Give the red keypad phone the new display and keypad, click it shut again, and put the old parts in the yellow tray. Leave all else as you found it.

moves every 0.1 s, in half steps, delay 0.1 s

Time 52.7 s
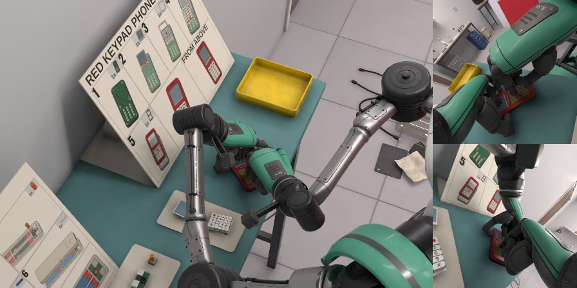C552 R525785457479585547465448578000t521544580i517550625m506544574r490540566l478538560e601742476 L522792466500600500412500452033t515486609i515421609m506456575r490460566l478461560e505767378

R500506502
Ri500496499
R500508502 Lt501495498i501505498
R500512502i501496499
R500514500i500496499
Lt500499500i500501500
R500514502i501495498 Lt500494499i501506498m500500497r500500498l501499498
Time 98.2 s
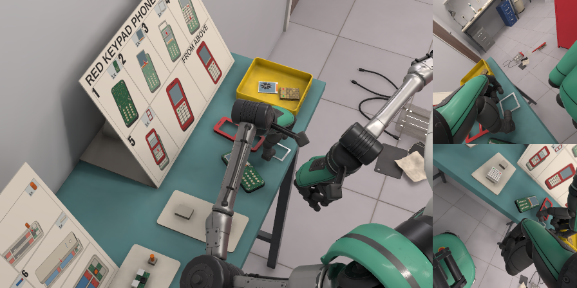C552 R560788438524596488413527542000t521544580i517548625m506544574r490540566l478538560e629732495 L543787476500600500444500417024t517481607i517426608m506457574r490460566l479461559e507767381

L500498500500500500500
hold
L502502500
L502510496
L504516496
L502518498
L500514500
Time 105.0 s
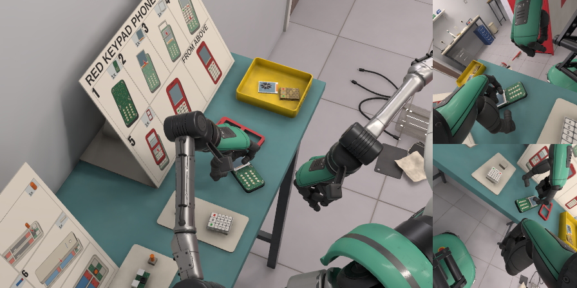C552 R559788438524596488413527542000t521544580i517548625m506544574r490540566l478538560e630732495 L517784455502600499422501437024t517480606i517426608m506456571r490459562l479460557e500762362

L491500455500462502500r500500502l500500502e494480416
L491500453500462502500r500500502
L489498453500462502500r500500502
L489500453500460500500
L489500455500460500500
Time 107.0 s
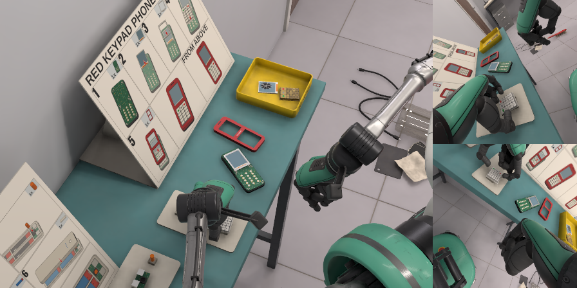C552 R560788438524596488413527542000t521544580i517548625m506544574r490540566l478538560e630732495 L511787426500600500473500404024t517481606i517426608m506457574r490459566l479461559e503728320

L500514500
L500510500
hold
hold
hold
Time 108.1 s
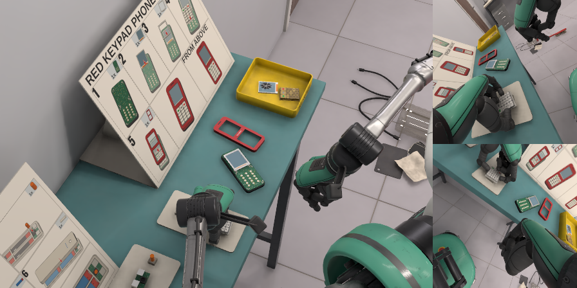C552 R560788438524596488413527542000t521544580i517548625m506544574r490540566l478538560e630732495 L511789426500600500473500404019t517478607i517431609m506457574r490459566l479461559e503729321

Lt500494498i501506497m500500497r500500497
Lm500500497l501500497
Li501508497m500500497r500500497
Lm500500497r500500497l501499498
Lm500500497l500500498
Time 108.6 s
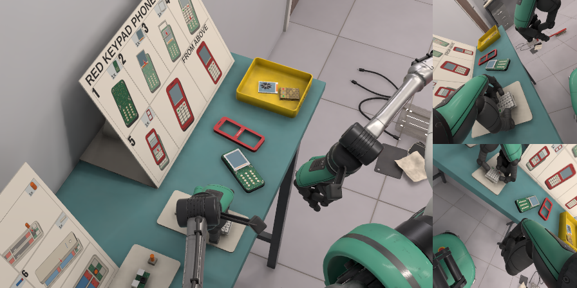C552 R560788438524596488413527542000t521544580i517548625m506544574r490540566l478538560e630732495 L511789426500600500473500404019t517477606i517430608m506457570r490459562l479461556e503729321

Lt500494498m500500497r500500497l500500498
hold
Lm500500497r499499497l500499498
L500496500
L502490504m500500497l500499498
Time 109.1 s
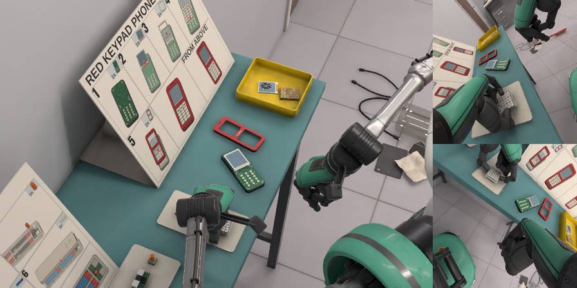C552 R560788438524596488413527542000t521544580i517548625m506544574r490540566l478538560e630732495 L511789426500600500473500404019t517477607i517430608m506457565r490459558l479459553e503729321

L509482515
L516480529500502500500m500499498r500499499l500499499
L521486539500512500500
L521494543500524500500
L523498543500532500500
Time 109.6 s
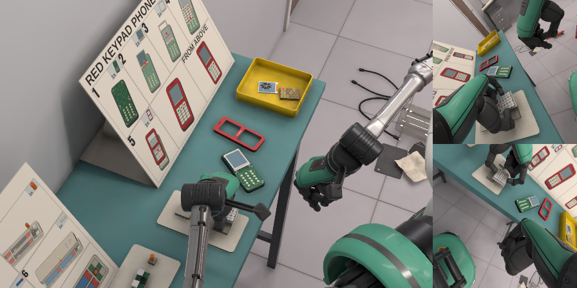C552 R560788438524596488413527542000t521544580i517548625m506544574r490540566l478538560e630732495 L514786434500600500465500406019t517477607i517430608m506456563r490458556l478458551e501746328

L523498539500536500500
L521498537500538500500
L521500537500538500500
L521500539500538500500
L521500539500536500500
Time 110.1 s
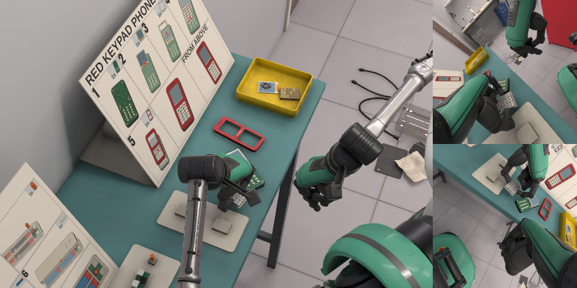C552 R560788438524596488413527542000t521544580i517548625m506544574r490540566l478538560e630732495 L519786442500600500439500420019t517477607i517430608m506456563r490458556l478458551e500758343

L521498539500536500500
L521500537500538500500
L521500537500538500500
L521502537500534500500
L518508531500522500500
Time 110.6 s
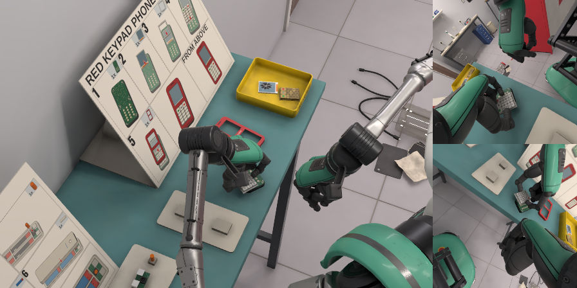C552 R559788438524596488413527542000t521544580i517548625m506544574r490540566l478538560e630732495 L525786453500600500415500447018t517477607i517432608m506456563r490458556l478458551e501764364

L513516521
L507512510
L502504502502500500500
hold
L500500500
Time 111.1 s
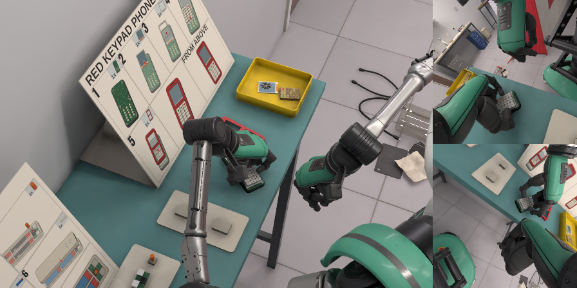C552 R559788438524596488413527542000t521544580i517548625m506544574r490540566l478538560e630732495 L527788456500600500413500450018t517477607i517432608m506456563r490458556l478458551e502765368

hold
L500498502496498498500
L500496502490498495500
L500496504485496491500
L500496504483496489500
L500496504487496491500
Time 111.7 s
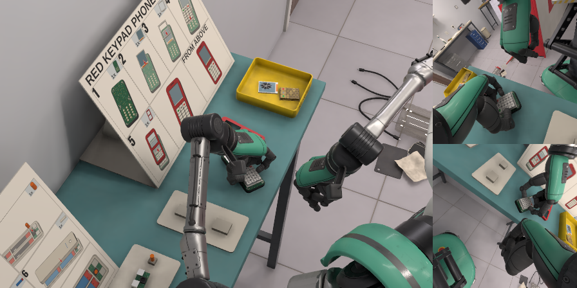C552 R560788438524596488413527542000t521544580i517548625m506544574r490540566l478538560e630732495 L527788456504600493414500449018t517477607i517432608m506456563r490458556l478458551e503765372

hold
L500498500498500498500
L500498498
hold
hold
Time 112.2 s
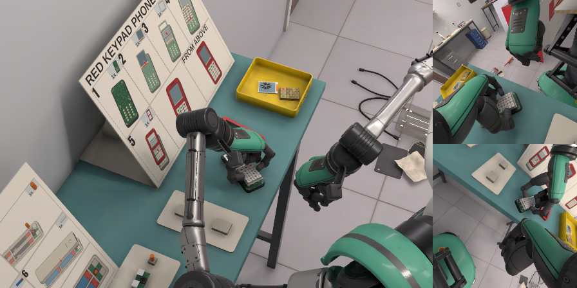C552 R560788438524596488413527542000t521544580i517548625m506544574r490540566l478538560e630732495 L527787456508599488415501448018t517477607i517432608m506456563r490458556l478458551e503764373

L500504500
L500508498
L500510498
L500508498
L500508500
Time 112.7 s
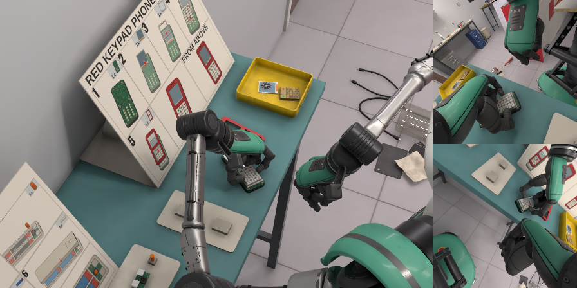C552 R560788438524596488413527542000t521544580i517548625m506544574r490540566l478538560e630732495 L527789456508599489415501448018t517477607i517432608m506456563r490458556l478458551e503765372

L500506500
hold
hold
Lt500495498i500505498r500499499
L502498498t500498500i500502500r500499500
L502494500t500501500i500499500r500501500
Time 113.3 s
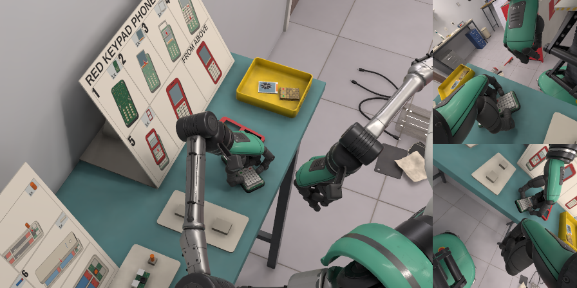C552 R560788438524596488413527542000t521544580i517548625m506544574r490540566l478538560e630732495 L527790456508599489415501448018t517477607i517431608m506456563r490458556l478458551e503765372

L500490502t500502500i500499500r500501500
L497480512t500503500i500498500
L496472524t499506500i499493500m500501504r500501502l500501501
L493476545502492502500t498508503i498490502m500501506r500501506l501502505
L488488561504484504500t499506502m500500506r500501506l500501504
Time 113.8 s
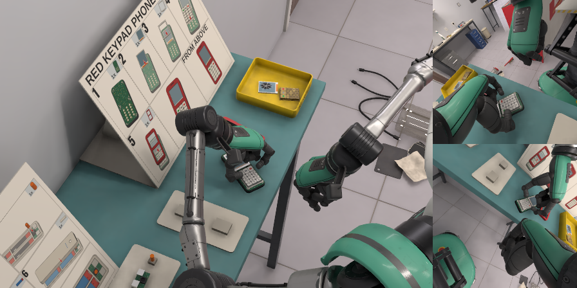C552 R559788438524596488413527542000t521544580i517548625m506544574r490540566l478538560e630732495 L526785460508599489415501448025t517482607i517427608m506456565r490459557l478459552e503763377

L487496567507476508500m500500506l500501502
L486496565507470510500t500501500m500500505r500500502l500500502
L488498561509466509500m500500504r500500502
L488500561509464509500r500500502l500500503
L488504561509466509500r500500502
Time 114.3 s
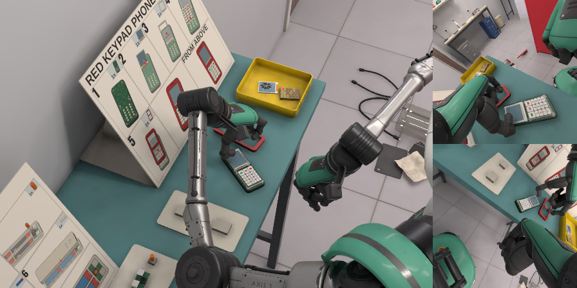C552 R560788438524596488413527542000t521544580i517548625m506544574r490540566l478538560e630732495 L523784476504600495430499429033t516486609i515420610m506457573r490460564l478460557e505762385

L490506559509468507500m500500501r500500502
L491514545506478506500l501500501
L496518528504490504500l501501501
L497516512
hold
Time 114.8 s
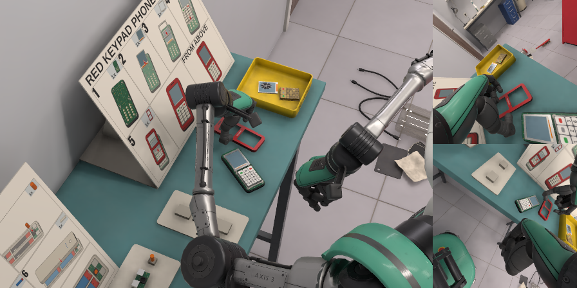C552 R560788439524596488413527542000t521544580i517548625m506544574r490540566l478538560e630732495 L521787487500600499444499417033t516486609i515420610m506456574r490460566l479461559e507762389

hold
hold
L500482498510500493500
L500468496519500489500
L500464494521500487500
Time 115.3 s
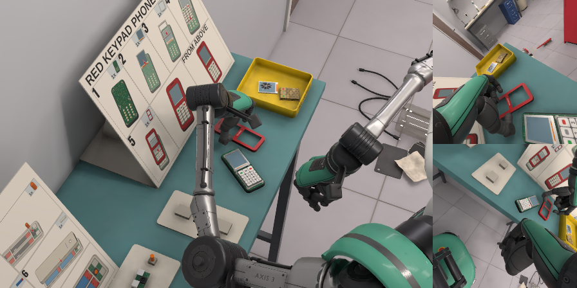C552 R560788439524596488413527542000t521544580i517548625m506544574r490540566l478538560e630732495 L521786488502600504444504417033t516486609i515420610m506456574r490460566l479461560e507763387

L502470494519502487500
L504480496
hold
hold
hold
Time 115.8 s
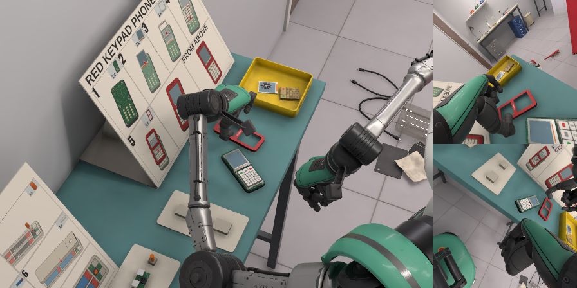C552 R560788439524596488413527542000t521544580i517548625m506544574r490540566l478538560e630732495 L521781487509599514444517419033t516486609i515420610m506456574r490460566l479461560e506765383

L500500500
Lt504498501i500497501m500500501
L500500500502500500500t527484504i500481505m499501515r500501505l500500501
Lt547464497i503462503m497471545r498491535l500500514
Lt549444482i508448490m497418544r493449554l493478540
Lt525435467i508460485m499398513r493405531l481436537
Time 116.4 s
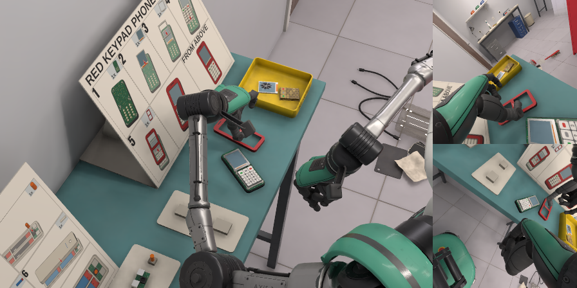C552 R560788438524596488413527542000t521544580i517548625m506544574r490540566l478538560e630732495 L521781487510598515444518419035t563454608i518381613m504427622r488450604l479460578e506765383

Lt494442466i508480489m501424485r495412500l480419509
Li505493493m501469482r499450482l487441487
Lt487486492i502501501m500494495l498481489
Lt495505506i494521517m499521513r500506504l501496497
Lt494522513i491554528m500569515r502547516l503520512
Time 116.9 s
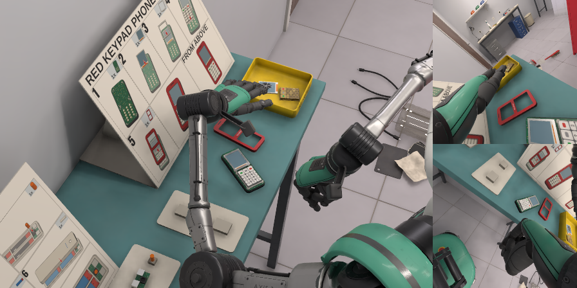C552 R560788438524596488413527542000t521544580i517548625m506544574r490540566l478538560e630732495 L521781487510598515444518419022t558398576i524365606m504358612r483364606l460383591e506765383

Lt485535513i492579521m501596482r505587495l510556510
Lt472544503i498570506m503576454r507583458l516576481
Lt471538494m501534455r506547451l513555458
Lt480525495i501514497l510521461
Lt491510496i500503499m500501493l503502483
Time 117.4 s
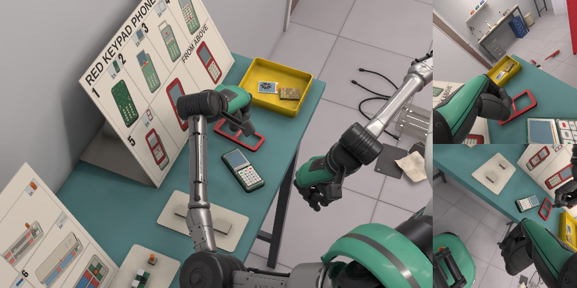C552 R559788438524596488413527542000t521544580i517548625m506544574r490540566l478538560e630732495 L521781487510598515444518419000t528449585i517450625m506456579r490460574l476461569e506765383

Lt498503498i500502499r500500494l501500495
L500506500t498502498
L500518500498500498500i500502500e498500498
L502526500i500502499
L500522500i500502500
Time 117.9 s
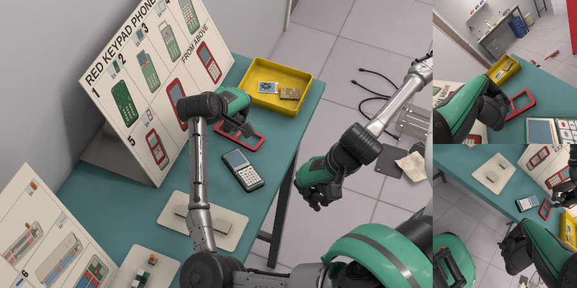C552 R560788438524596488413527542000t521544580i517548625m506544574r490540566l478538560e629732495 L521784487510598514444517419000t521456581i517453624m506457575r490460566l478461560e506765383

L502516500
L500508500
L502504504i500499501
L503502508i500499500
L503502512i500498501
